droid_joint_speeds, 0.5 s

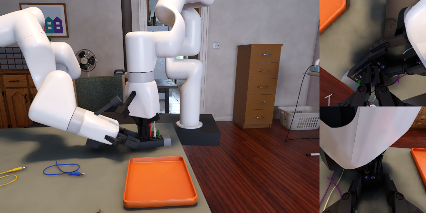R joints 6 43 33 106 68 46 -134, 461 140 826, -28 86 -42, 95 31 0, 44. L joints 17 1 4 135 1 47 -3, 446 178 853, -5 1 -100, -40 -92 1, 6. Camera 1050 296 1074, -97 -11 -24, -11 99 -1

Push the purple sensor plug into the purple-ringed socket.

[0.00, 0.00, 0.00, 0.00, 0.00, 0.00, 0.00, 0.61, 0.00, 0.00, 0.00, 0.01, 0.00, -0.01, 0.00, 1.00]
